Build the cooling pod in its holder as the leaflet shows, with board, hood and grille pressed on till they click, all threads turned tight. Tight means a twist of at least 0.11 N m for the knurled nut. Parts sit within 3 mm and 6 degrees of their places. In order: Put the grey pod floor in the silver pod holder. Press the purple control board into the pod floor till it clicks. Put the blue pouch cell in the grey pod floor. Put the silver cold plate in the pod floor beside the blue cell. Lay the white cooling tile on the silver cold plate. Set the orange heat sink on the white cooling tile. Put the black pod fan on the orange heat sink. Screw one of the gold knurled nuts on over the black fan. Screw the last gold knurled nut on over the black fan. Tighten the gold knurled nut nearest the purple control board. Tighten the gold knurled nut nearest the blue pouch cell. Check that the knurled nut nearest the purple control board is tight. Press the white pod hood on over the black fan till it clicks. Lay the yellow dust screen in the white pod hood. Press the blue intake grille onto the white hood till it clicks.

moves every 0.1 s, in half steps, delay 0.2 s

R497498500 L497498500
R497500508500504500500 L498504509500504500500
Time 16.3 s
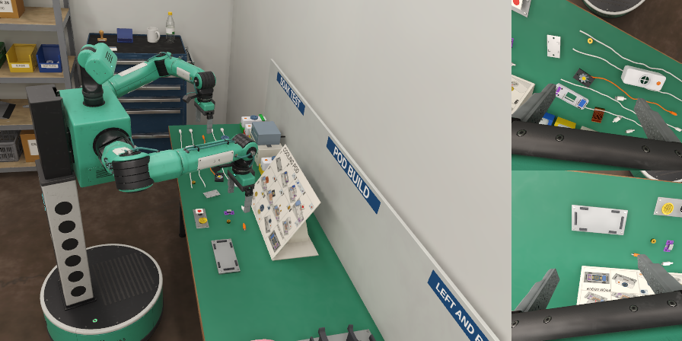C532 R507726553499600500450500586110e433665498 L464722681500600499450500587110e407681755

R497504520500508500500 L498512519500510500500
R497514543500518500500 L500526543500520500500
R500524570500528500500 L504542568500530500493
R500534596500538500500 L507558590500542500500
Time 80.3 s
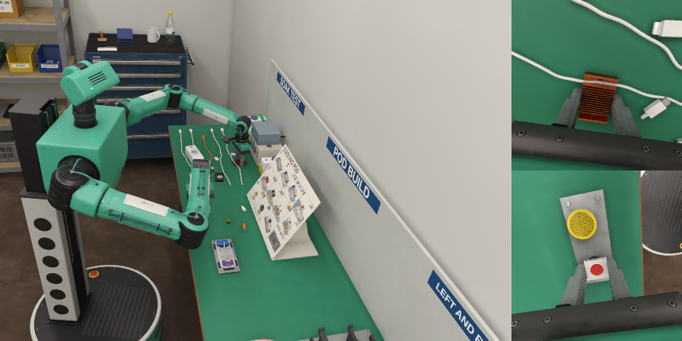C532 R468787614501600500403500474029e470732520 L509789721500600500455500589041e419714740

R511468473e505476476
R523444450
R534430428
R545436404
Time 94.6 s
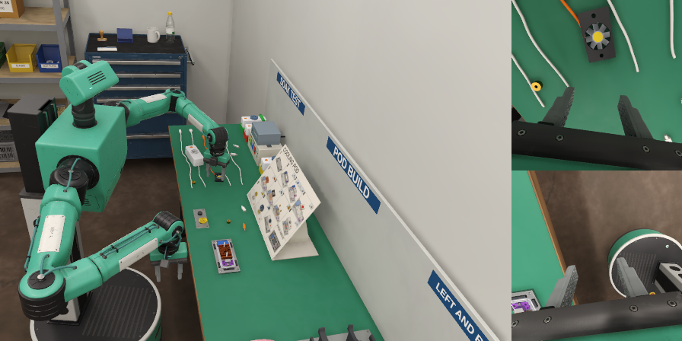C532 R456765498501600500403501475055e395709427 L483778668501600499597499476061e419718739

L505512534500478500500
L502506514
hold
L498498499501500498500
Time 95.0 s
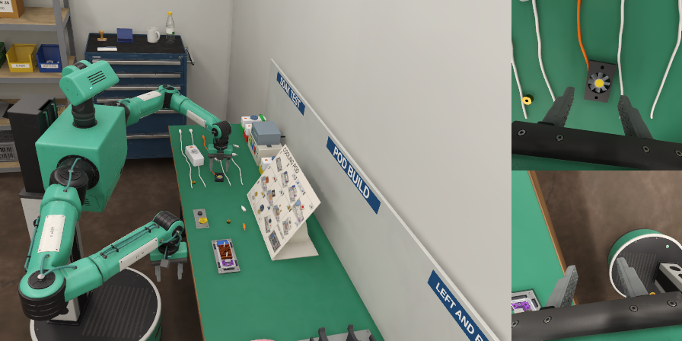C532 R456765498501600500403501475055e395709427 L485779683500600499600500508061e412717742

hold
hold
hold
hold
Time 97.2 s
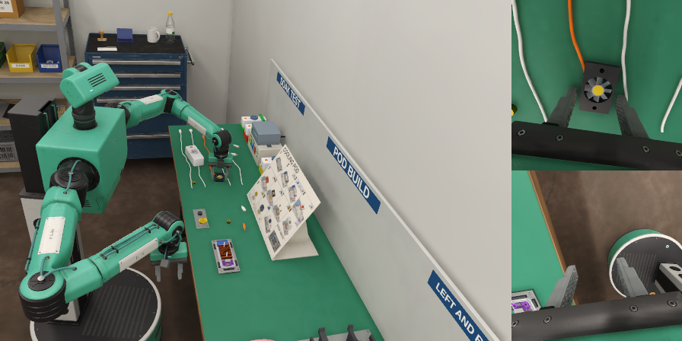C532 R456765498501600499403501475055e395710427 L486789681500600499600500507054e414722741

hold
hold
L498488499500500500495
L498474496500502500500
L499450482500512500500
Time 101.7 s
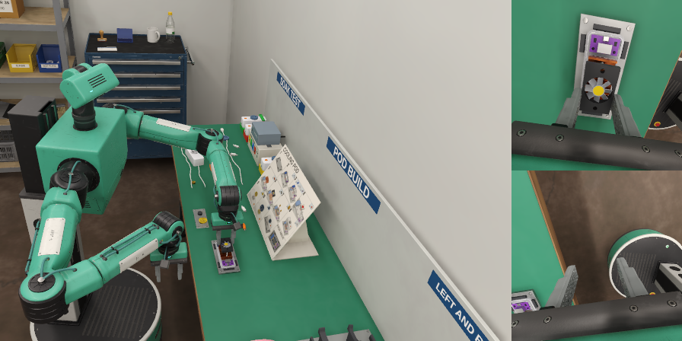C532 R456765498501600500403501475055e395710427 L499776554500600500403500477041e473720645

L499508502
L499508502
L499508502
L498508503
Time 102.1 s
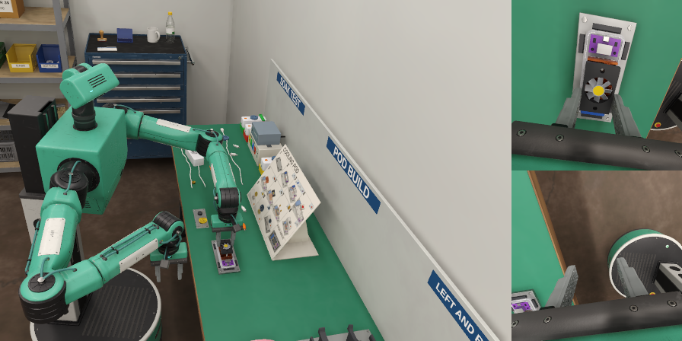C532 R456765498501600500403501475055e395710427 L499778554500600500403500477041e473722645

L498508503
L499508502
L499506502
L499504502
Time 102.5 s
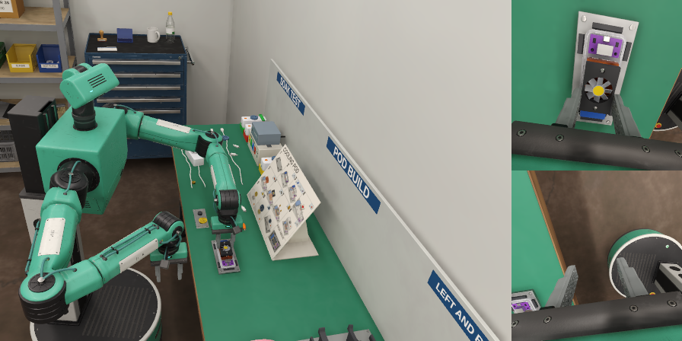C532 R456765498501600500403501475055e395710427 L499780555500600500403500477041e473723645

L499504502
L499506502
L499508502
hold
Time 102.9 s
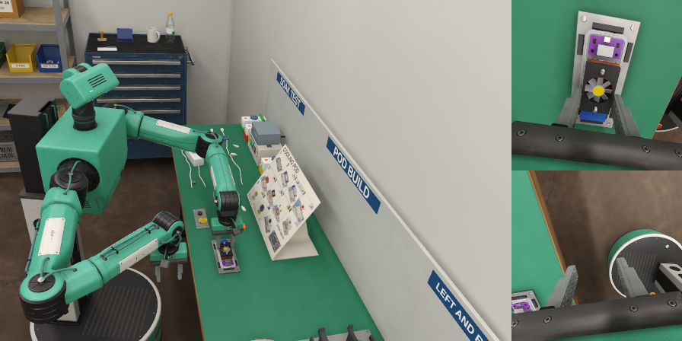C532 R456765498501600500403501475055e395710427 L499781554500600500403500477041e473723645

L499498502
hold
hold
hold
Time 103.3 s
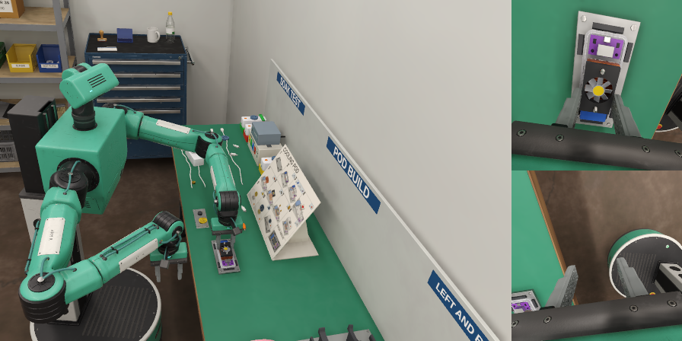C532 R456766498501600500403501475055e395710427 L499781554500600500403500477041e473723645

hold
hold
L499500502500500500514
hold
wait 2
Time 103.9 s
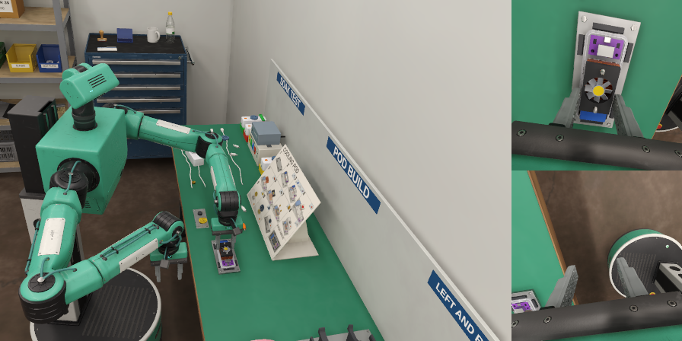C532 R456765498501600500403501475055e395710427 L499781554500600500403500477054e473723645

L498490503498498499500
L497470510498490499500
L499454522500476500500
L499452534500458500500
L498462546500442500500
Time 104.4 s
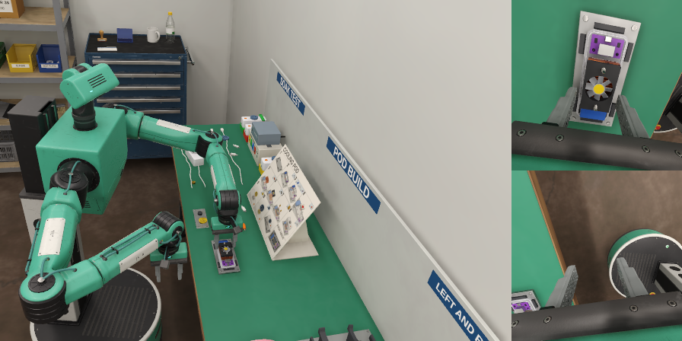C532 R456765498501600500403501475055e395710427 L499779555501600499403500474055e473722646

L496480558500428500500
L498494566500416500494
L498500569500412500500
L498498569499410502494
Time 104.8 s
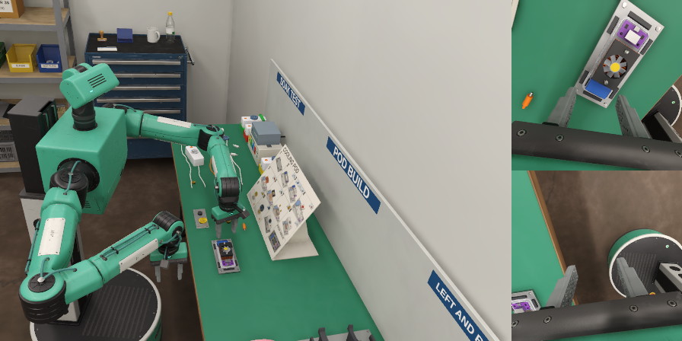C532 R456765498501600500403501475055e395710427 L499772564501600500421500438055e473720655

L498498569499410502500
L498500569500410500496
L498500569500410500500
L498498569500410500496
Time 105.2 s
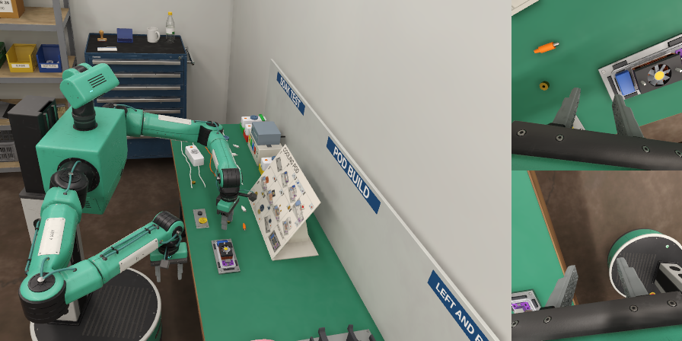C532 R456765498501600500403501475055e395710427 L499772578500600499475499403045e472722668

L498498569500412500500
L496504565500416500500
L498518556500426500500
L499532544500442500500
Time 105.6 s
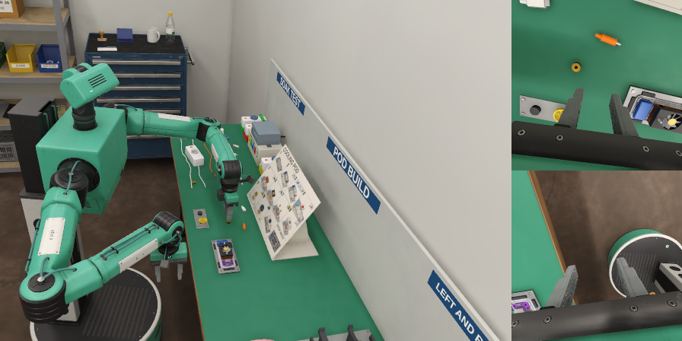C532 R456765498501600500403501475055e395710427 L499772592501600499539499408037e468724681

L499536532500460500500
L497528518500478500500
L497514508500492500500
hold
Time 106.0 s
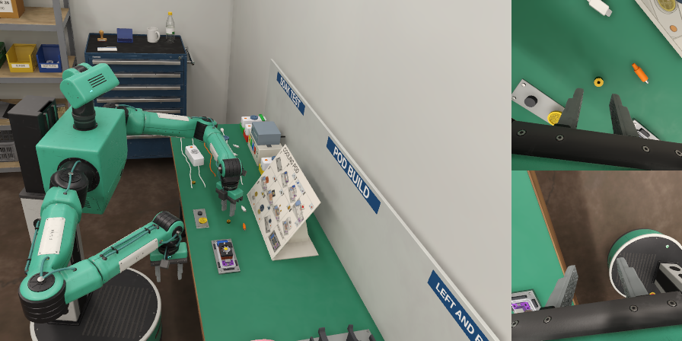C532 R456765498501600500403501475055e395710427 L499778602501600499574499433037e464729689

hold
L507504498500500500496
L512510494502500501494
L508520496
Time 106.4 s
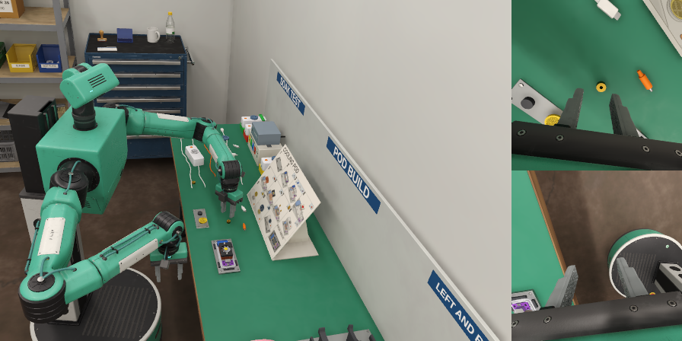C532 R456765498501600500403501475055e395710427 L499780603501600499577499436037e463730690

L501528498500500500497
L499532502
L499530502
L499522502
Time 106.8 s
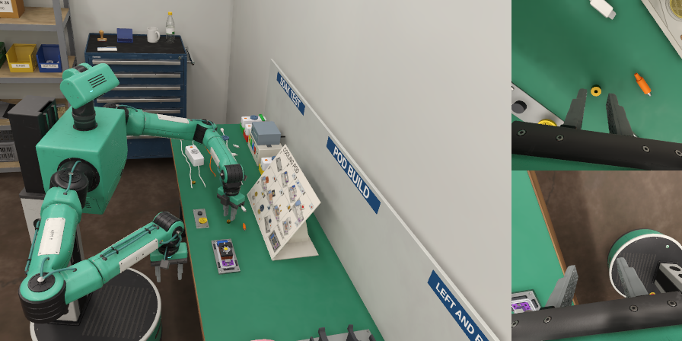C532 R456765498501600500403501475055e395710427 L501784602500600500577500436028e464732688

L496514502
hold
L499500502500500500497
hold
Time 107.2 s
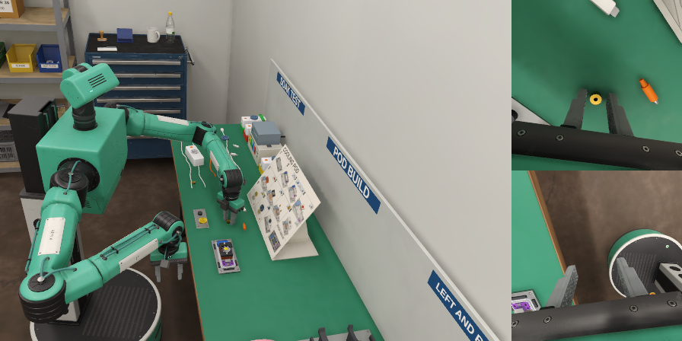C532 R456765498501600500403501475055e395710427 L501789602500600500577500436028e463734688

L499498502498500499487
hold
L499498502500500500500
L497498500
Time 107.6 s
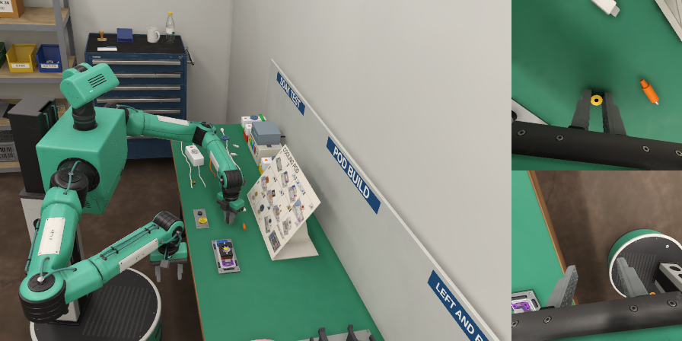C532 R456765498501600500403501475055e395710427 L501789602500600500577500436015e463734688

L497498500500500500496
hold
hold
L499488502
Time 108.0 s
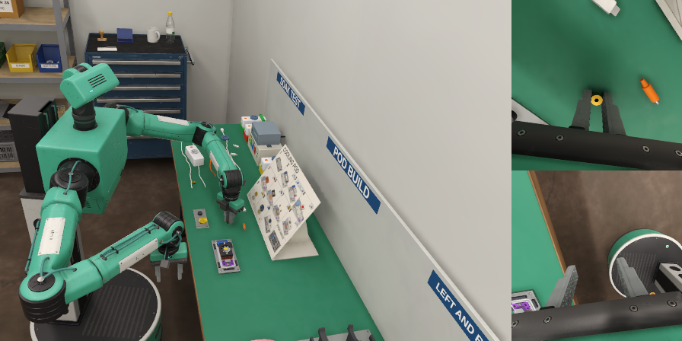C532 R456765498501600500403501475055e395710427 L501789602500600500577500436015e463734688

L498474499
L499450482500496500500
L499432462500490500500
L501426433500482500500
L499436409500478500500
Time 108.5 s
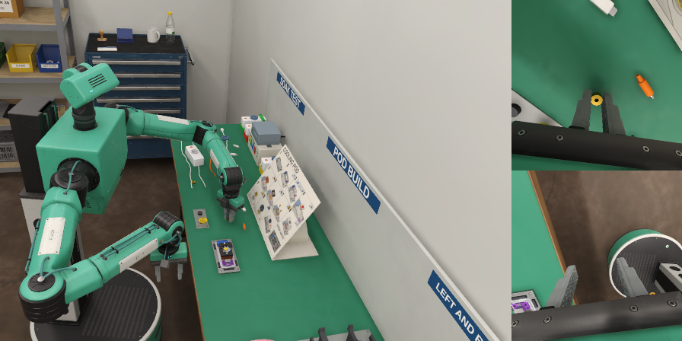C532 R456765498501600500403501475055e395710427 L501784600500600500578500437015e464732687

L500454384500474500500
L500476374500470500500
L500490372498470499500
L498496373500470497500
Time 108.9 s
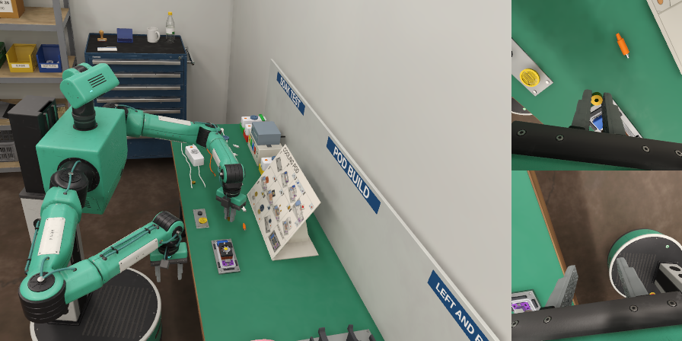C532 R456765498501600500403501475055e395710427 L501771581500600500586500449015e470727669

L499502389500474497500
L501508406498478499500
L501520436498484499500
L499528464498490499500
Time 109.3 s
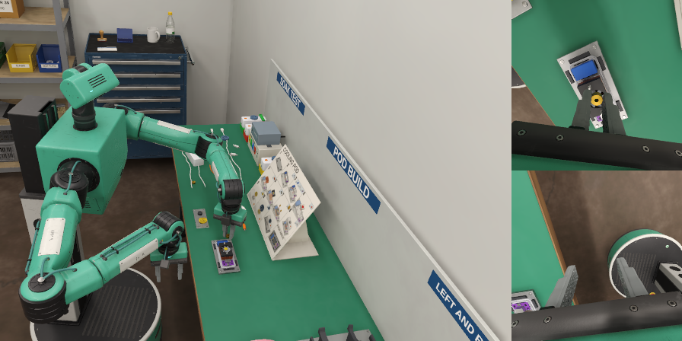C532 R456765498501600500403501475055e395710427 L501770555500600501595500469015e472725644

L498520486
L500506497
hold
hold
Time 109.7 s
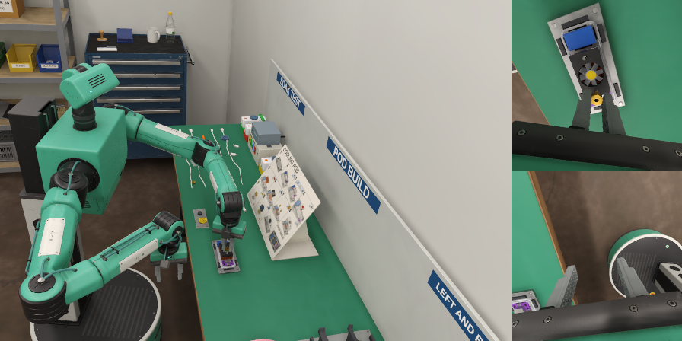C532 R456765498501600500403501475055e395710427 L502775545500600500597500477015e471727634

hold
L498500503
L495500504
L495502504
L498502503
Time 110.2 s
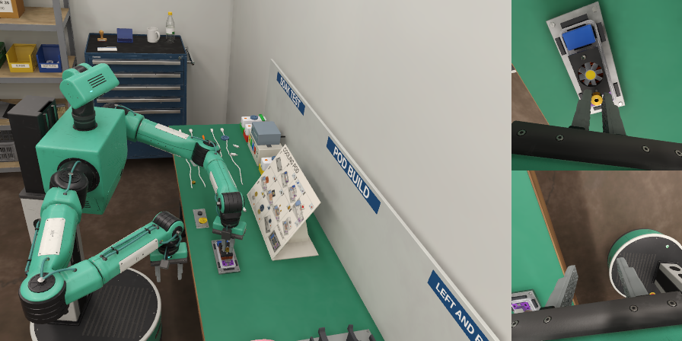C532 R456765498501600500403501475055e395710427 L502775545500600500597500477015e471727634

L499504502
L499506502
L498506503
L498506503
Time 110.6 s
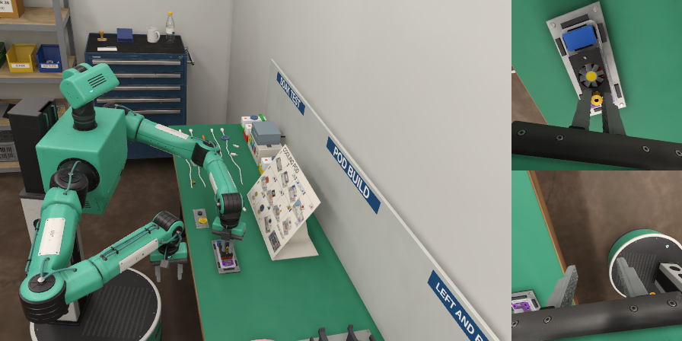C532 R456765498501600500403501475055e395710427 L501776545500600500597500477015e471728634

L499506502
L499506502
L497506500
L497506500
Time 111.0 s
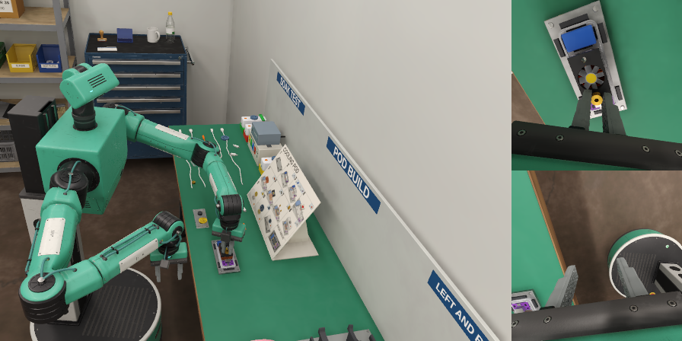C532 R456765498501600500403501475055e395710427 L501778545500600500597500477015e471729634

L496506502
hold
hold
L499498502500500500500
hold
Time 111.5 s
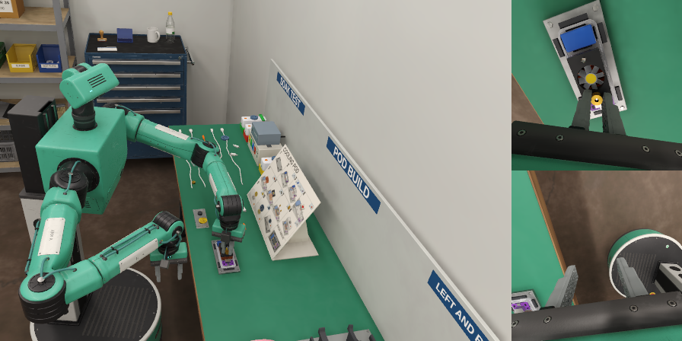C532 R456765498501600500403501475055e395710427 L501778545500600500597500477015e471729634

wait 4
L499500502500522500500
L499500502500548500500
L499500502500576500500
L498500503500598500500
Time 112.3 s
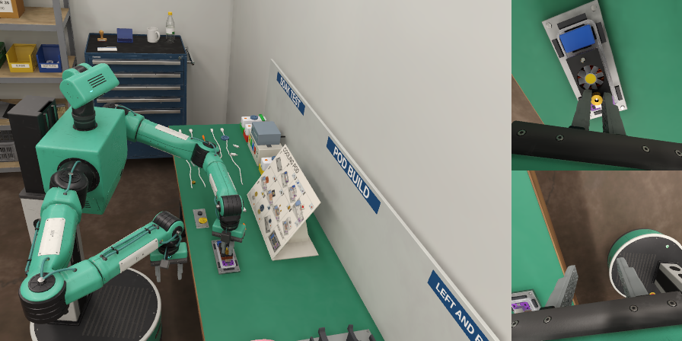C532 R456765498501600500403501475055e395710427 L502778545500600500596500471015e471729634

L498500503500612500500
L498500503500612500500
L496500502500614500500
L498500503503612500500
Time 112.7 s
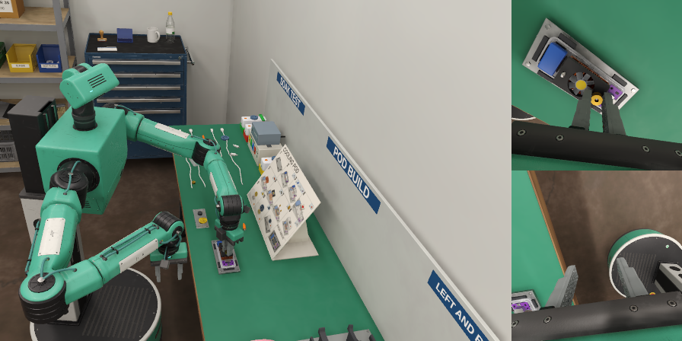C532 R456765498501600500403501475055e395710427 L502778545500600499558499419015e471726634

L498500503503614500500
L498500503500614500500
L498500503500614500500
L498500503500614500500
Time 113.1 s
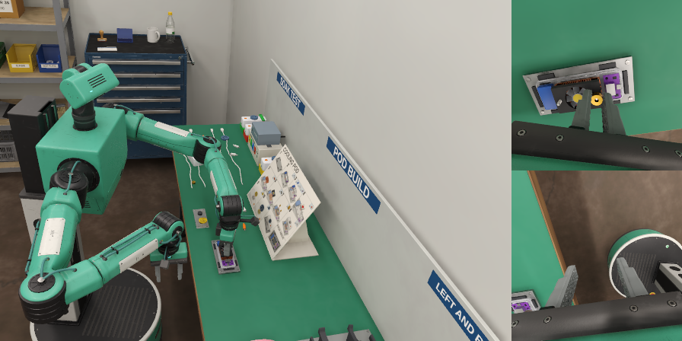C532 R456765498501600500403501475055e395710427 L502778545500600500479500402015e472723634

L498502503502612501500
L498502503503614500500
L498502503501614498500
L499502504500612500500e500502497
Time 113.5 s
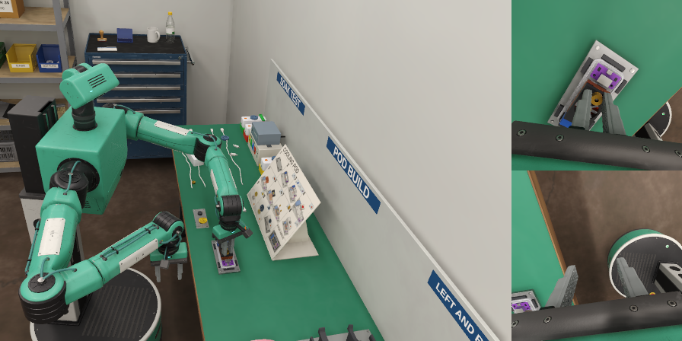C532 R456765498501600500403501475055e395710427 L501778545500600499414500449015e472720634

L499502504502614501500
L499502504502614501500
L499502504500614500500
L499502504500614500500
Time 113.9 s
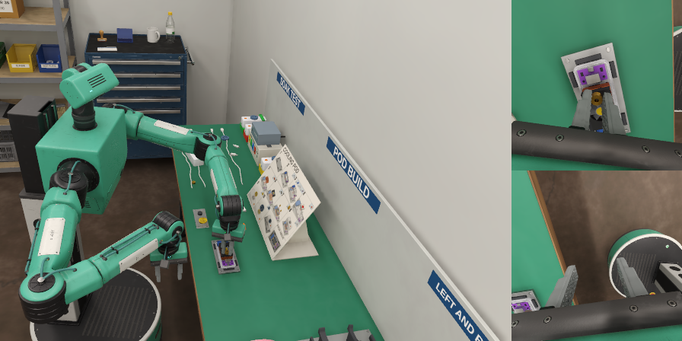C532 R456765498501600500403501475055e395710427 L501778545500600499404500529015e472719634

L499502504501614498500
L499502504501612498500
L499502504502614501500
L499502504502612501500
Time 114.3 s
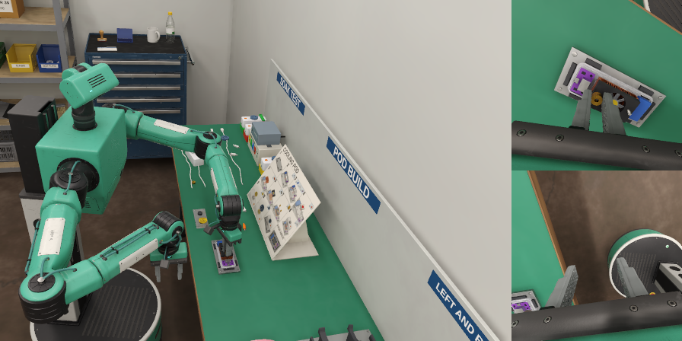C532 R456765498501600500403501475055e395710427 L501778545500600499456501590015e473717635

L500502503501612498500
L500502503501610498500
L500502503501590498500
L499502502500564500500
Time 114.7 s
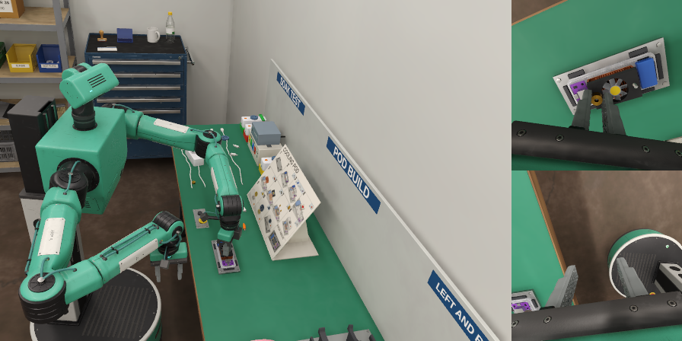C532 R456765498501600500403501475055e395710427 L501779545500600499537501593015e473716635

L499502502500534500500
hold
hold
L499498502500500500500
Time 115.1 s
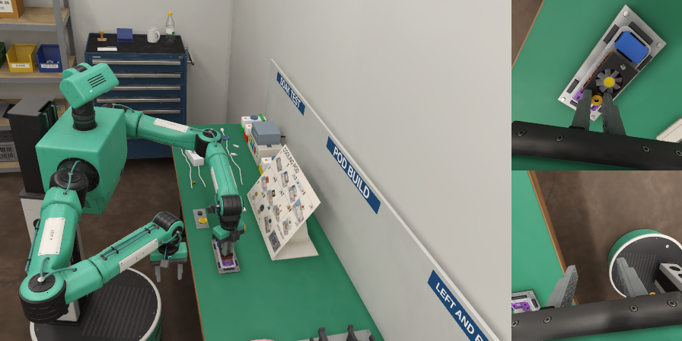C532 R456765498501600500403501475055e395710427 L501779545500600499576500565015e473715635

hold
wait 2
L498500503500476500510
L498502503500452500508
L498500503500422500500
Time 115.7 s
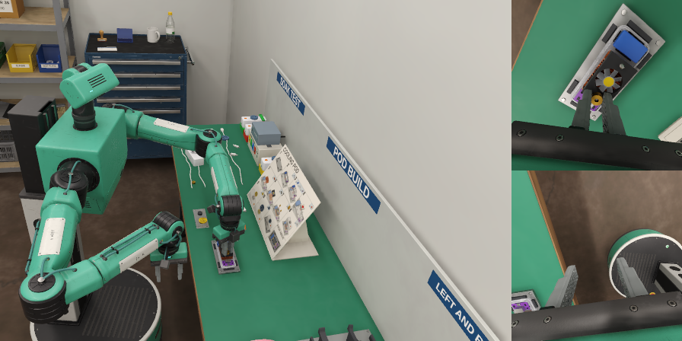C532 R456765498501600500403501475055e395710427 L502779545500600499577500564015e473715634

L499498502500398500500
L499498502501386498500
L497498500500386497500
L497498500498386499500
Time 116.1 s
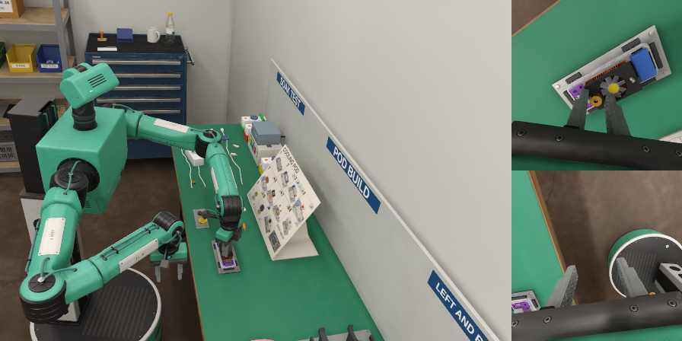C532 R456765498501600500403501475055e395710427 L502779545500600500534500594023e473716634

L498498503497386500500
L498498503500384500500
L499496502500386500500
L497496500498386499500
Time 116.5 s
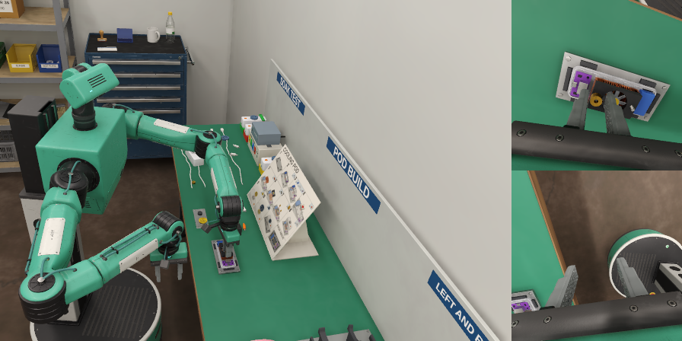C532 R456765498501600500403501475055e395710427 L501779545500600500453501588023e473717635

L499498502498384499500
L499500502498386499500
L499498502500386500500
L498498503500386500500
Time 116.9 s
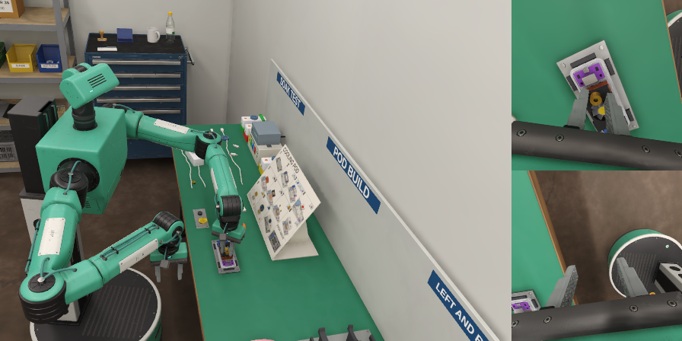C532 R456765498501600500403501475055e395710427 L501779545500600500403500524023e473718635

L498498503500386500500
L498498503498384499500e498518496
L499498502498386499500
L499498502498386499500
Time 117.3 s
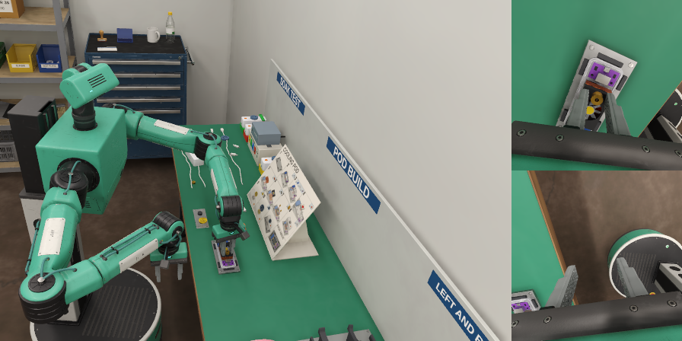C532 R456765498501600500403501475055e395710427 L501779545500600500417500444023e472719634

L497498500500386500500
L497498500500386500500
L499498502500384500500
L498498503500384500500
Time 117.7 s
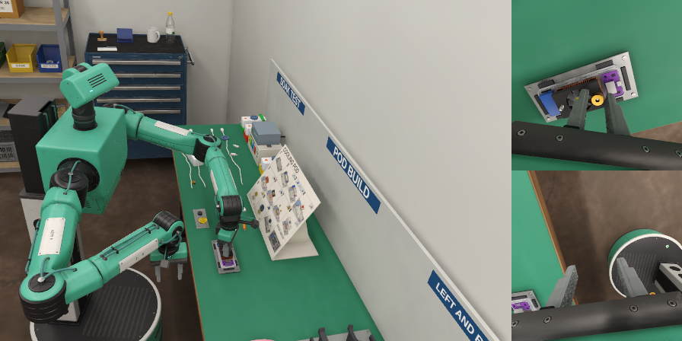C532 R456765498501600500403501475055e395710427 L501779545500600499485499401023e472722635

L498498503498386499500
L499498502498384499500
L499498502500390500500
L497498500500410500500
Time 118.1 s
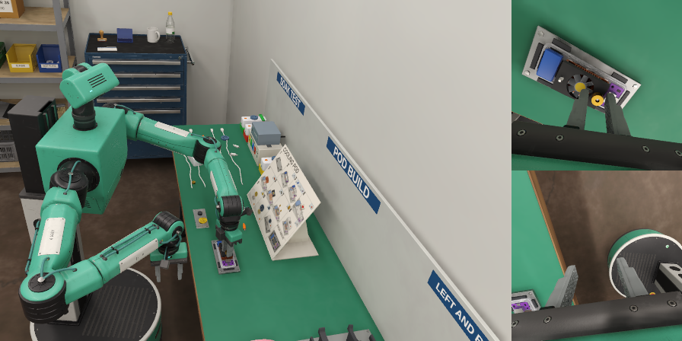C532 R456765498501600500403501475055e395710427 L501779545500600499564499423023e472724635

L499498502500440500489
L498498503500486500500
L498498503500534500500
L498498503500576500500
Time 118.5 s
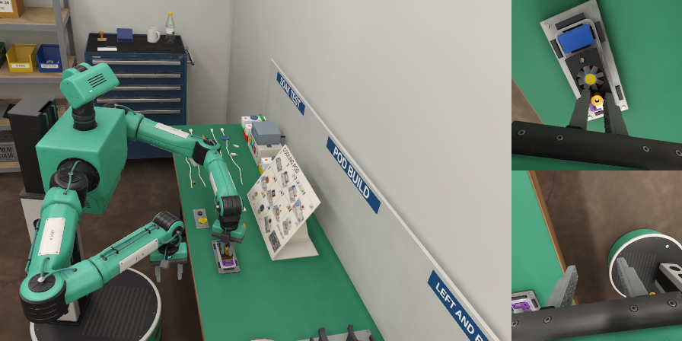C532 R456765498501600500403501475055e395710427 L501779545500600500597500477015e471726634

L498498503500602500496
L498498503500612500500
L498498503501614498500
L498498503501616498500
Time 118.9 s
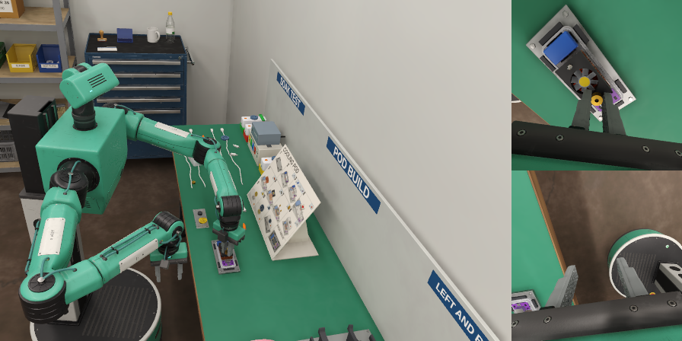C532 R456765498501600500403501475055e395710427 L501779545500600499577499436015e472724635

L498498503502616501500
L498498503502614501500
L498498503500616500500
L498498503500616500500
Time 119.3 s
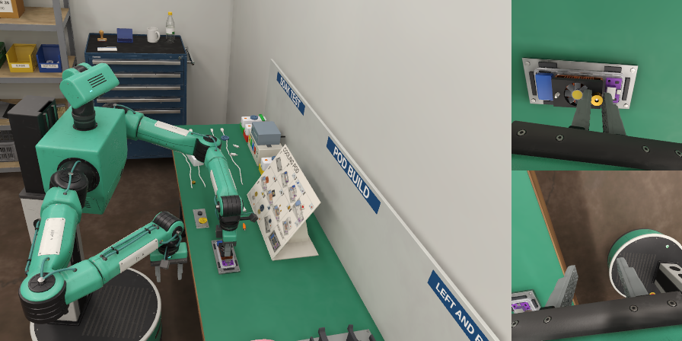C532 R456765498501600500403501475055e395710427 L501779545500600499504499400015e472721635

L498498503501614498500
L498498503501616498500
L498498503500616500500
L499500502502616501500
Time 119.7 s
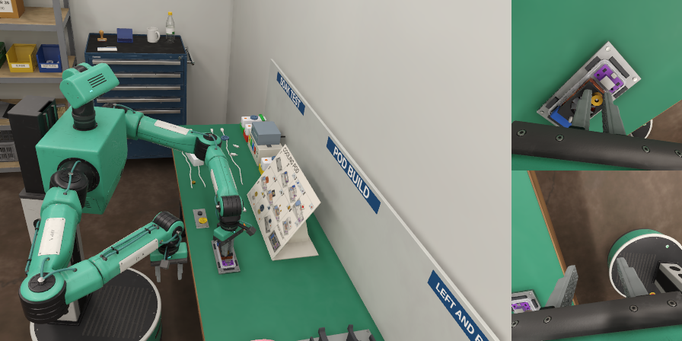C532 R456765498501600500403501475055e395710427 L501779545500600499429500430015e472719635

L498500503502616501500
L498498503501616498500e499504494
L498498503500614500500
L498500503500614500500
